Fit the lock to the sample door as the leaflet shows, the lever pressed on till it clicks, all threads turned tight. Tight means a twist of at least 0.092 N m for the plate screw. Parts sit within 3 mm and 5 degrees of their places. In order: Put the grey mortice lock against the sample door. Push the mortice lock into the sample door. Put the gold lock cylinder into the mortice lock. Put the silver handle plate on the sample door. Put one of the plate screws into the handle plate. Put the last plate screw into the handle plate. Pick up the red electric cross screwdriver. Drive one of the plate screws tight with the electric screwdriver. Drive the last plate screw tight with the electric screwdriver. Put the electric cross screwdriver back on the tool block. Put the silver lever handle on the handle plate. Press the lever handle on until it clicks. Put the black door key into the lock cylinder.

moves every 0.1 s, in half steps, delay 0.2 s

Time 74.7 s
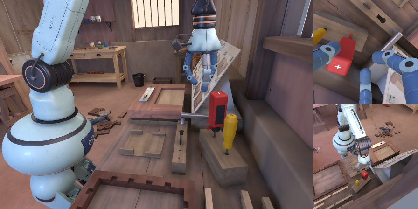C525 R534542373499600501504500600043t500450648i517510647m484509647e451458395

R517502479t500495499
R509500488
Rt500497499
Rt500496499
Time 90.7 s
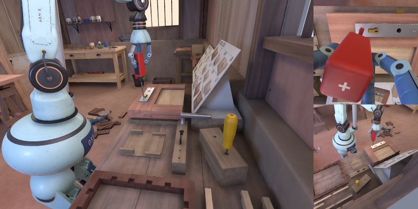C525 R481541453499600499564501577026t500453646i510503647m502505643e416443408

R500514500
hold
R499514497
R501514498
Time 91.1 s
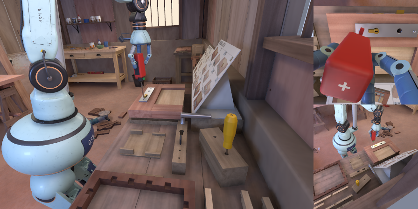C525 R481542452499600499564501577026t500453646i510503647m502505643e416443408

hold
R500514500
hold
hold
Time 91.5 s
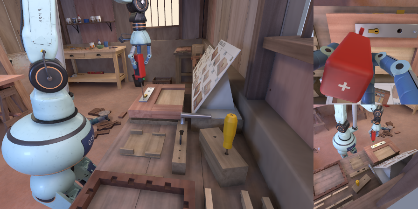C525 R481542452499600499564501577026t500453646i510503647m502505643e416443408

R500514500
hold
hold
R501512498
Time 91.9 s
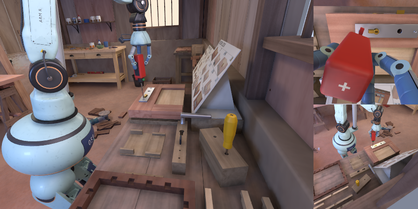C525 R481542452499600499564501577026t500453646i510503647m501505643e417443408

hold
R500514500
hold
hold
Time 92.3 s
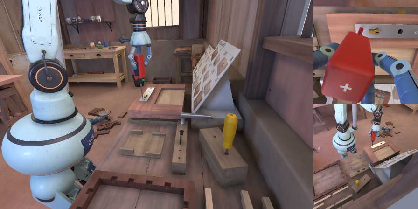C525 R481543452498600499564502577026t500453646i510503647m501505643e417444409

R501508498
hold
R500510500
hold
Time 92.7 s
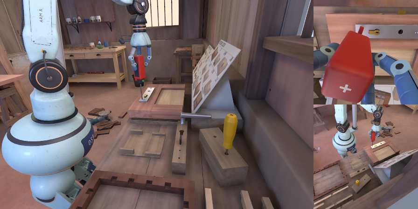C525 R481544452498600499564502577026t500453646i510503647m501505643e417444409

hold
hold
hold
hold
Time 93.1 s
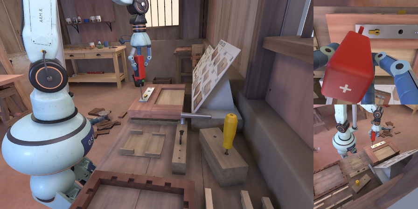C525 R481544452498600499564502577026t500453646i510503647m501505643e417444409

hold
hold
hold
hold
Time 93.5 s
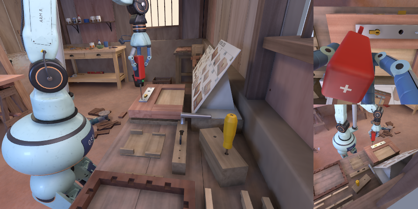C525 R481544452498600499564502577026t500453646i510503647m501505643e417444409

hold
hold
hold
hold
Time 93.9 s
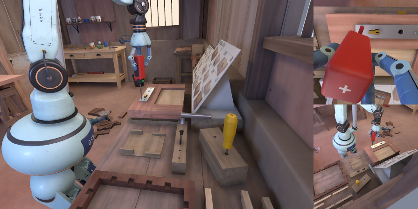C525 R481544452498600499564502577026t500453646i510503647m501505643e417444409

hold
hold
hold
R500512500
